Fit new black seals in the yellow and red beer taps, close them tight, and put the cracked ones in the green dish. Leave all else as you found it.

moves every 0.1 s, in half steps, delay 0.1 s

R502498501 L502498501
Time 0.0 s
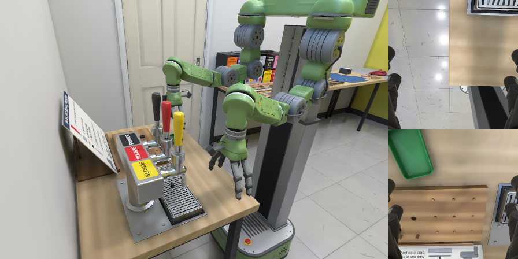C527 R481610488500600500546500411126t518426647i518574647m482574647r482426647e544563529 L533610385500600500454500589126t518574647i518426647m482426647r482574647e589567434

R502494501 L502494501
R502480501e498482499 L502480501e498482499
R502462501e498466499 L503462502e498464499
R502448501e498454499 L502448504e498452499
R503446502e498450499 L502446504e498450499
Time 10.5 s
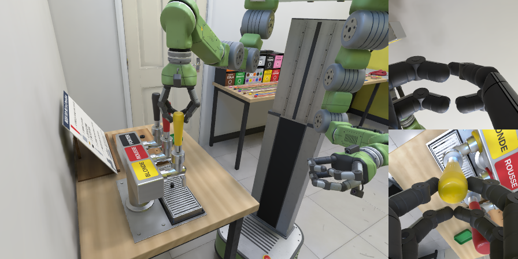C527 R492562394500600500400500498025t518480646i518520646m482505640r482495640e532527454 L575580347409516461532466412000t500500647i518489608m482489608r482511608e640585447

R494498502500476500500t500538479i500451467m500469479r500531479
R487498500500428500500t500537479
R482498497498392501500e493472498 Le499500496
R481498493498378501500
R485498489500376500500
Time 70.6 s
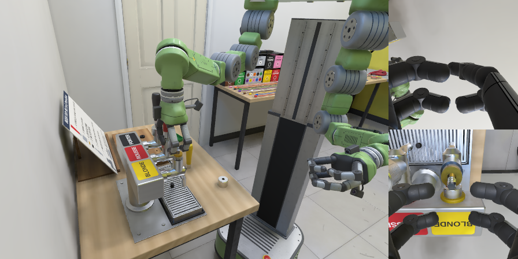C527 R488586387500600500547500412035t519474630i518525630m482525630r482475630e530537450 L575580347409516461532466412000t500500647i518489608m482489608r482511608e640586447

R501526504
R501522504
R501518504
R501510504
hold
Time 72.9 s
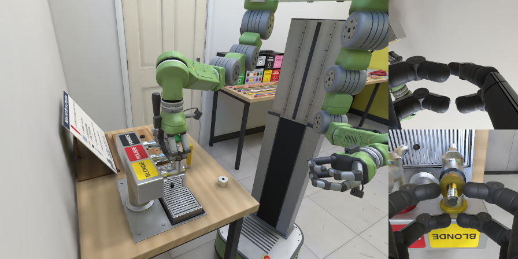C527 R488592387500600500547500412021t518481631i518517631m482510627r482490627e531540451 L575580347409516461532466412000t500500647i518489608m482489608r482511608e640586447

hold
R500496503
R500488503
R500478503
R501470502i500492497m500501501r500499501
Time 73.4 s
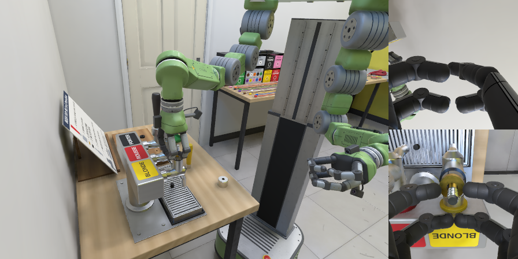C527 R488591387500600500547500412021t518481631i518517631m482508627r482493627e531540451 L575580347409516461532466412000t500500647i518489608m482489608r482511608e640586447

R503464503t500505498i500493497m500502501r500498501
R501462504
R501464504t500504498i500494497m500502501r500498501
R500468503r500498501
R500478503
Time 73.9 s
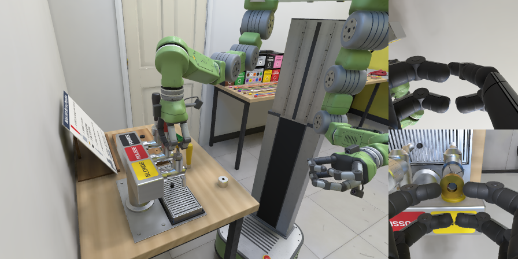C527 R488582387500600500547500412020t518481631i518518631m482510628r482490628e530535450 L575580347409516461532466412000t500500647i518489608m482489608r482511608e640586447

R501488504
Ri500492497m500499500r500501500
Rt500505497i500492496r500502499
Ri500491496m500498499
Ri500492496
R504498502m500500499
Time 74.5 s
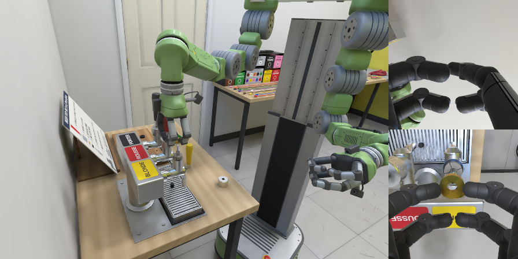C527 R488580387500600500547500412020t518481631i518517631m482509628r482491628e530535450 L575580347409516461532466412000t500500647i518489608m482489608r482511608e640586447

R524492504t500505498i500493497m500501501r500499501
R546490508t500504498
R573502519m500501501
R589524535
R585556549i500494497m500501500r500499500
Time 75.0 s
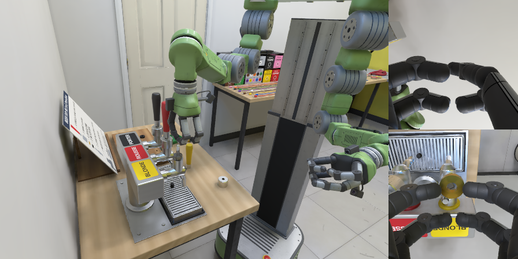C527 R501581390500600499547500412020t518481631i518517631m482510629r482490629e538541455 L575580347409516461532466412000t500500647i518489608m482489608r482511608e640586447

R567582559
R550602563m500501500
R538608562i500493497
R532612560t500505497i500492496m500499499r500501499
R527612558m500498499r500502499
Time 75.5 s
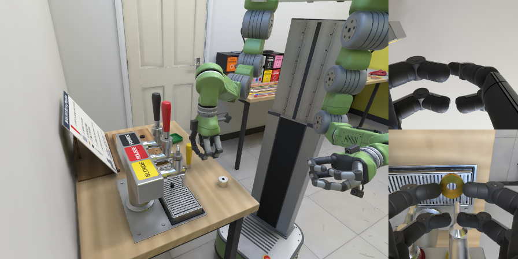C527 R514606405500600500547500412020t518481631i518517631m482511628r482490628e549563471 L575580347409516461532466412000t500500647i518489608m482489608r482511608e640586447

R525614555t500506497i500491496
R522614552m500498499r500502499
R518608540
R512598529t500505497i500492496r500500501
R506582513m500501501r500499501
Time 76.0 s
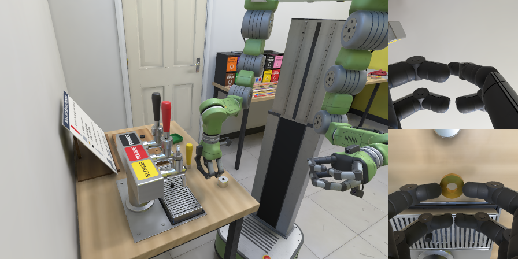C527 R519632415500600500547500412020t518481631i518517631m482509627r482492627e555574482 L575580347409516461532466412000t500500647i518489608m482489608r482511608e640586447

R502570506i500493497m500502501r500498501
R501552502t500504498
R501540504i500494497m500502501
R501524502r500499500
R500516503i500493496m500500501
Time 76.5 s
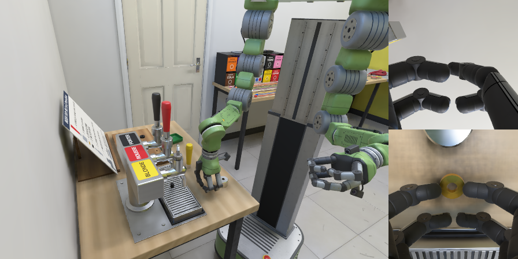C527 R520648416500600500547500412020t518481631i518518631m482511628r482490629e556578484 L575580347409516461532466412000t500500647i518489608m482489608r482511608e640586447

R501512502i500492496m500499499r500501499
R500512503t500505497m500498499
hold
Ri500492496r500501500
R501498502i500491496
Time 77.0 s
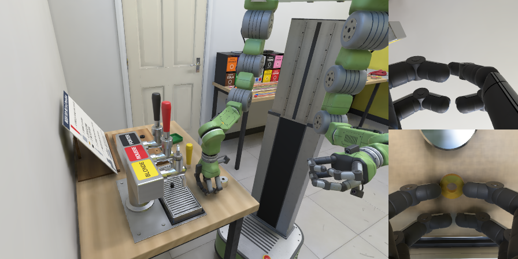C527 R520651416500600500547500412021t518481631i518517631m482509628r482491628e556578484 L575580347409516461532466412000t500500647i518489608m482489608r482511608e640586447

Ri500492496
Rt500504498i500494497
Rt500501499i500498499
Rt500499500i500501500m500501500r500499500
Rt500498500i500502500m500502500r500498500
Rt500498500i500503500m500503500r500497500
Rt500495500i500506500m500510501r500490501
Rt500494500i500507500m500513502r500487502
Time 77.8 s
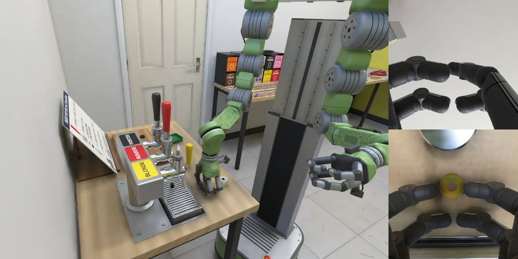C527 R520651416500600500547500412024t518479631i518519631m482511628r482490628e556578484 L575580347409516461532466412000t500500647i518489608m482489608r482511608e640586447

Rt500497500i500505500m500511502r500488502
hold
Rm500503501
hold
hold
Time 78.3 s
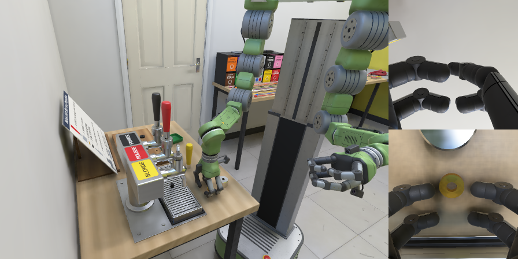C527 R520651416500600500547500412035t518475631i518525631m482524630r482476630e556578484 L575580347409516461532466412000t500500647i518489608m482489608r482511608e640586447

Rm500501500
hold
R501496502
R501486502
R500474503
R500458503
R501444502 L498498504
R499430498e499482496 L483498514
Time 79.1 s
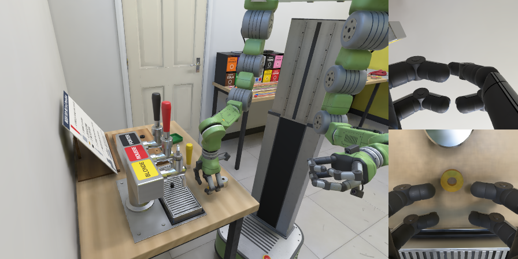C527 R520646417500600500547500412034t518475631i518525631m482525630r482476630e556578485 L575580347409516461532466412000t500500647i518489608m482489608r482511608e640586447

R498422494e495476491 L465496527e503492510
R493406485 L444494542e515498524
R489394475 L427496553
R482382463 L418494558
R477382454 L415494558
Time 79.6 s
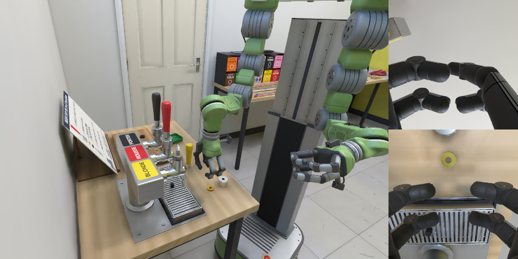C527 R518624413500600499547500412034t518475631i518525631m482525630r482476630e554572481 L564580354409516461532466412000t500500647i518489608m482489608r482511608e642585451

R474386446 L417494559
R470390442 L418492558
R466394440 L418494558
R460396440 L420494557
R449402439 L433494548
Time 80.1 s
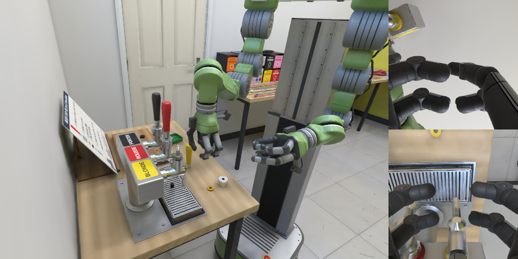C527 R511595399500600500547500412035t518475631i518525631m482525630r482476630e546555464 L542579369409517461532466412000t500500647i518489608m482489608r482511608e648585450

R437410443 L453494534
R423438460 L477496519
R417470478498502501500
R434508495
R460534505
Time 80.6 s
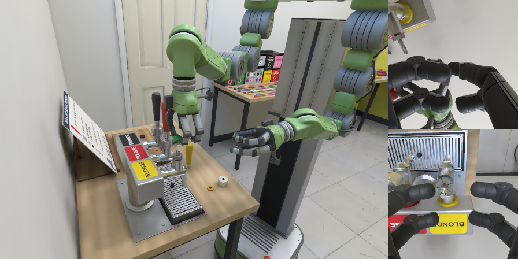C527 R494577387501600501546500411035t518475631i518525631m482525630r482476630e533535450 L532578376409516461532466412000t500500647i518489608m482489608r482511608e648585447

R481542508
R495530504
R503516503
hold
hold
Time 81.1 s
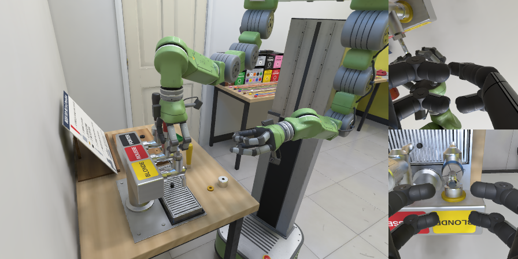C527 R488584387500600500546500411035t518475631i518525631m482525630r482476630e530538450 L532578376409516461532466412000t500500647i518489608m482489608r482511608e648585447

hold
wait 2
L501500502
L503500500
hold
hold
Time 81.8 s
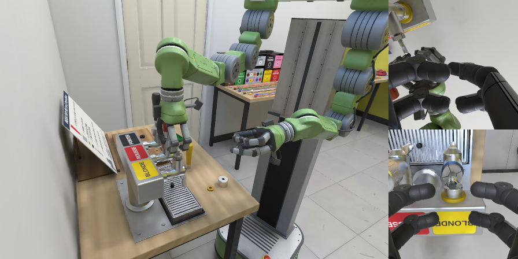C527 R488584387500600500546500411035t518475631i518525631m482525630r482476630e530538450 L532578376409516461532466412000t500500647i518489608m482489608r482511608e648585447

hold
R501510504500504500500 L482500513
R501522504500510500500 L460500523
R499530506500514500500 L436500535
R498530504500514500500 L418502545
R499530506500514500500 L409502550
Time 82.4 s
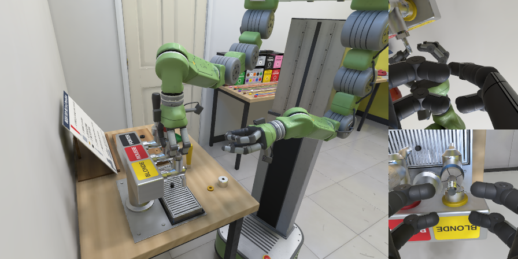C527 R488588387500600500541500409035t518475631i518525631m482525630r482476630e530540450 L525578379409516461532466412000t500500647i518489608m482489608r482511608e645585443

R499526506498514501500 L409502550
R501522507498512501500 L418502542
R501516504500508500500 L426502533
R503508503 L440502519
L453502506
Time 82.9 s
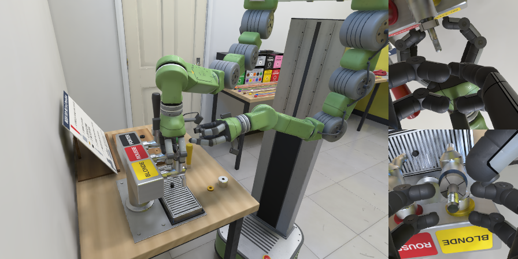C527 R488595388500600500531500405035t518475631i518525631m482525630r482476630e531544451 L502579390409516461532465412000t500500647i518489608m482489608r482511608e631585437

L467504498
L479506497
R503498503 L489510499
L494512499
L500512500
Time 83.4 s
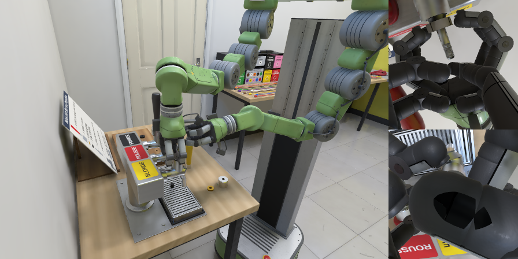C527 R488595388500600500531500405035t518475631i518525631m482525630r482476630e531544451 L493581390409516461532465412000t500500647i518489608m482489608r482511608e623584435

L503512500
L504512502
hold
L503510500
Lt501498499
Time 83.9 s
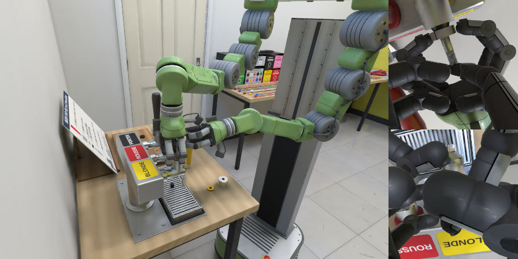C527 R488595388500600500531500405035t518475631i518525631m482525630r482476630e531544451 L493583390409516461532466412000t499502647i518489608m482489608r482511608e623584435

hold
Lt502497499
hold
hold
Lt502496499
R503500500
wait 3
Rt500505499i500494499m500495500r500504500 Lt502496499
hold
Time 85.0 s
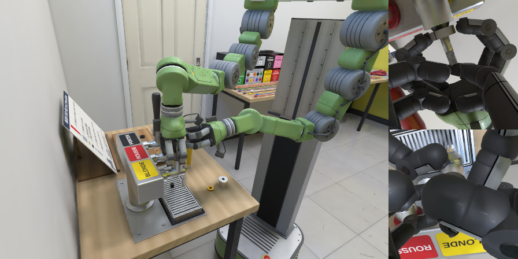C527 R488595388500600500531500405032t518476631i518524631m482524630r482476630e531544451 L493583390409515461532466412000t500501647i518489608m482489608r482511608e623584435

Rm500495500r500504500 Lt503496499
Rt500503500i500495500m500495500r500504500
Ri500500501m500495500r500504500 Lt503496499
Rt500497500i500501500m500495500r500504500
Rm500495500r500504500
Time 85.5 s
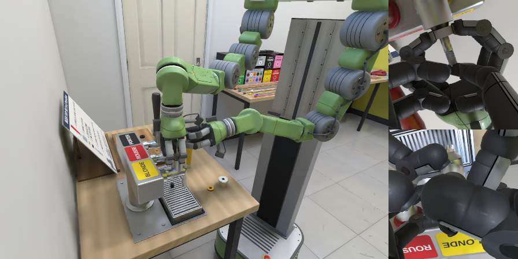C527 R488595388500600500531500405025t518480631i518521631m482516630r482483630e531544451 L493583390409515461532466412000t500500647i518489608m482489608r482511608e623584435

Rm500495500r500504500
Rm500495500r500504500
Rm500495500r500504500
Rm500495500r500504501
Rm500495500r500504500
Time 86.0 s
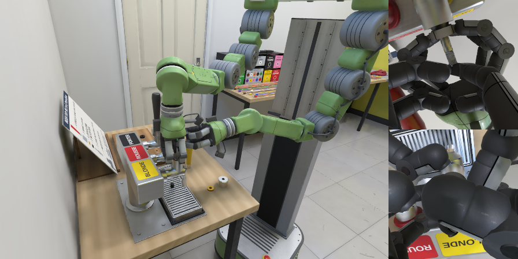C527 R488595388500600500531500405028t518477630i518521631m482510631r482488630e531544451 L493583390409515461532466412000t500500647i518489608m482489608r482511608e623584435

Rm500495500r500505500
Rr500505500 Lt504496499
Rr500505500
Rt500507499i500494498m500495497r500504497
Rt500514495i500485492m500486490r500513490
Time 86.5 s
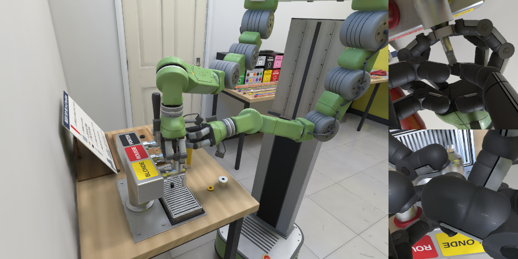C527 R488595388500600500531500405028t518477630i518521631m482506631r482493631e531544451 L493583390409515461532466412000t500500647i518489608m482489608r482511608e623584435

R500498500t500518492i500477487m500478483r500520484
Rt500516491i500476485m500477482r500521483
Rt501516491i500476486r500522484
R501496502 Lt503495500
R501492502
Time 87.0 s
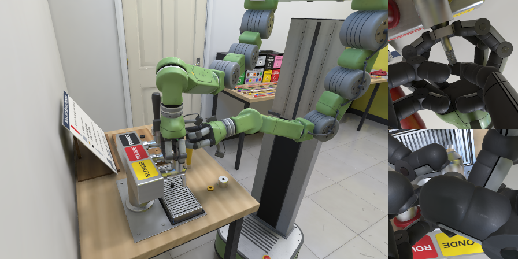C527 R488596388500600500531500405020t518483630i518518629m482503630r482493629e531544451 L493583390409515461532466412000t500500647i518489608m482489608r482511608e623584435

R501488502
R503484500
R503480500
R501478502 Lt503496499
R501480502
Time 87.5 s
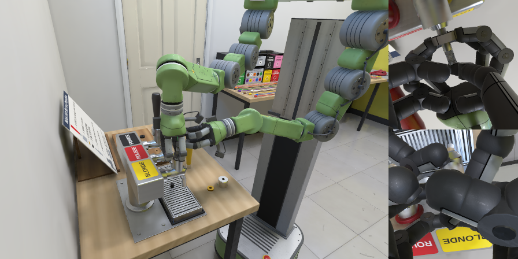C527 R488593388500600500531500405020t520483630i518519630m482504630r482493629e531543451 L493583390409515461532466412000t500500647i518489608m482489608r482511608e623584435

R501480502
R501476502
R501480502 Lt503496498
R501486502
hold
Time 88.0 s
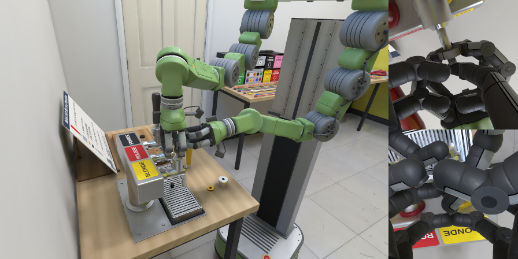C527 R488590388500600500531500405020t520483630i518519630m482504630r482493629e530542451 L493583390409515461532466412000t500500647i518489608m482489608r482511608e623584435

hold
hold
L504500502
Rt499516490i501476486 L504488502
Ri501476486 L509484505
Ri501476486 L518486506
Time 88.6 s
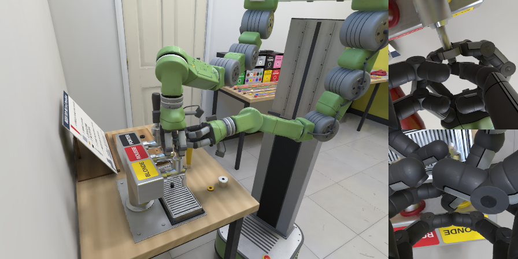C527 R488589387500600500531500405020t519483630i518518630m482504630r482493629e530541451 L493581390409516461532465412000t502498646i518489608m482489608r482511608e624584435

Ri502476486 L529494507
Ri502476486 L538502505t498503501
Ri502476486 L538518502
Ri502476486 L528528500t498503501
Ri502476486 L516536497
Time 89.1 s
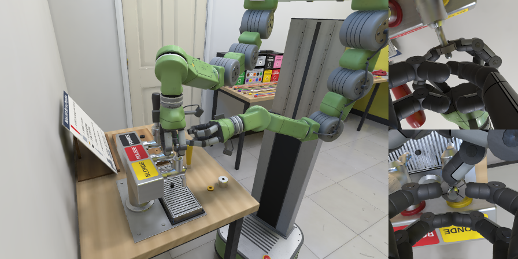C527 R488589388500600500531500405020t519483630i518519630m482504630r482493629e530541451 L501583391409517461531465412000t501499646i518489608m482489608r482511608e631585437

Ri502476486 L506538498
Ri502476486 L495530497
Ri502476486 L486518496
R503498503i502476486 L479508497
Ri502476486 L479504499
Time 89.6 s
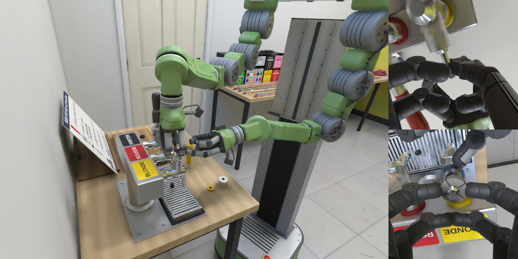C527 R488589388500600500531500405020t519483630i518519630m482504630r482493629e530541451 L500590389409516461532466412000t501499646i518489608m482489608r482511608e631585437

Ri502476486 L480500501
Rt499516489i502476486 L486502502
Ri502476486 L491504502
R504498502499500498500t500516490i502476487 L495510504
Ri502477487 L498514504t500499500
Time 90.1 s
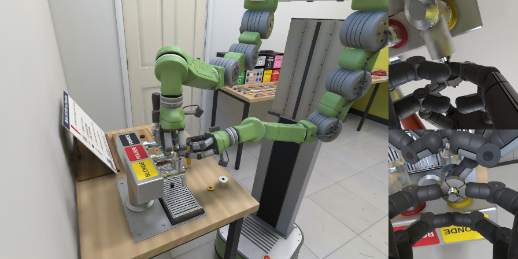C527 R488589388500600500531500405020t517483630i518518630m482504630r482493629e530541451 L496591389409516461532466412000t500501647i518489608m482489608r482511608e627585436

Ri502477487 L498514504
Ri502476486 L497508503
Ri502476486 Lt501497499
Ri502476486 Lt501496499
Ri502476486
Ri502476486 Lt501495499
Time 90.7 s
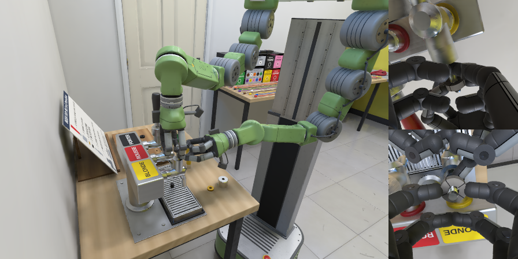C527 R488589388500600500531500405020t518483630i518519631m482504630r482493629e530541451 L496593389409516461532466412000t499502647i518489608m482489608r482511608e627585436

R504492502i502476486
R504486502i502476486
R501480502t500516489i502476485 Lt502495498
R501476502i502476485
R501474502i502476485 Lt502495498
R503476500i502476485
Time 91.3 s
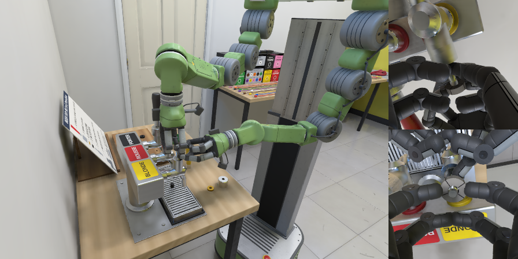C527 R488587388500600500531500405020t518483631i518518631m482504630r482493629e530540451 L496593389409516461532466412000t500501647i518489608m482489608r482511608e627585436

R501476502i502476485 Lt502494499
R501474502i502476485 L498504504
R501478504i502476485
R500484503i502476485
R498484504i502476485 Lt502495498
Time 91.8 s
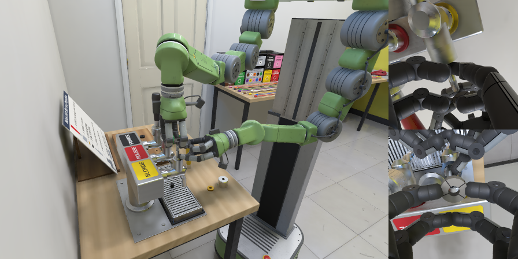C527 R488582387500600499531499405019t518483630i518519631m482504630r482493629e530538450 L496593389409516461532466412000t500500647i518489608m482489608r482511608e627585436

R498484504i502476485
Ri502476485e499490498
R500496503i502476485
Ri502476485
Ri502476485
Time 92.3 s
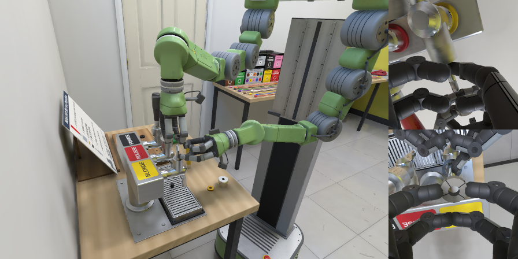C527 R488579388500600500531500405019t518483630i518519631m482504630r482493629e530535450 L496593389409516461532466412000t500500647i518489608m482489608r482511608e627584436

Ri502476485 L498504504
Ri502476485 L500500503
Rt500515491i502476485 L503494503
Ri502476485 L511488504t501495498
Ri502476485 L524482504
Ri502476485 L544482500t500499499
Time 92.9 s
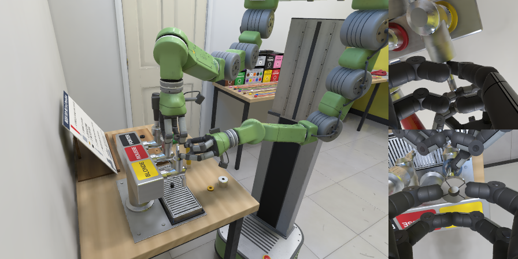C527 R488579388500600500531500405019t517483630i518519631m482504630r482493629e530536450 L497592389409516461532466412000t501497646i518489608m482489608r482511608e628585436

R508496504500502500500i502476485 L563480494t499503501
R527494504500506500500i502476485 L578478482t499504502
R547492510500512500500i502476485 L587472469
R561500535500518500500i502476485e539528535 L592472460t499502501e530500511
R562516565500524500500i502476485e548532561 L593474456e544504528
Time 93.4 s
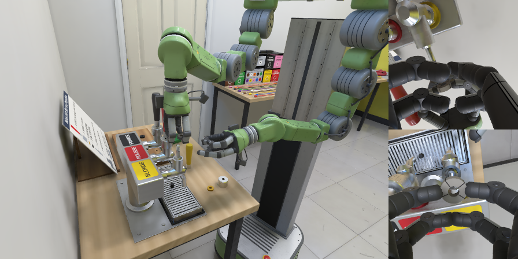C527 R492578388500600499526499404019t517483630i518519631m482504630r482493629e532537451 L513587385409517461531466411000t501499647i518489608m482489608r482511608e640585440

R542532598502528499500i502476485e545532585 L592480454e523502518
R516540617502532499500i502476485e538528596 L591484450e523496533
R493546626502532499500i502476485e530532595 L590488446
R480548623502532499500i502476485 L589490444
R473552621503532497500i501476485 L588492443
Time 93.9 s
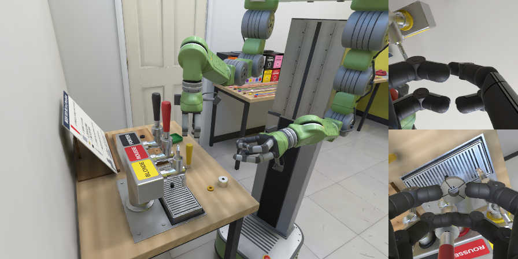C527 R500587415500600498499498400019t517483630i518519631m482504630r482493629e544549477 L539582371409516462531465411000t500500647i518489608m482489608r482511608e648586450

R471550618504534499500i501476485 L588492440
R468550618503532500500i501476485 L591494440
R466550619503532500500i501476485 L592494439
R468550621502532499500 L592492442
R466550619503532500500 L588492443
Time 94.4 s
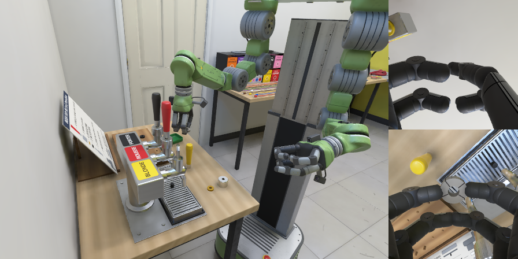C527 R492600445501600499471499404019t517483630i518519631m482504630r482493629e549559494 L562579356409516462531465412000t500500647i518489608m482489608r482511608e642586451

R465550618503532500500 L571494454
R467550616501532502500 L550498466
R468550618501532502500e517520536 L526500481
R468550618501532502500 L510500494
R471550618501532502500
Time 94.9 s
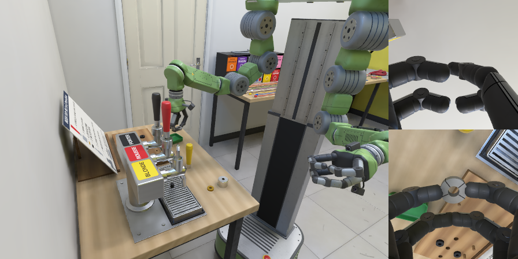C527 R484611472500600499448500415019t517483630i518519631m482504630r482493629e553565502 L575578347409516462531465412000t500500647i518489608m482489608r482511608e640586446

R472550617501532502500
R476548611501530502500
R481544602503528500500
R487536584503520500500
R492528569501512502500
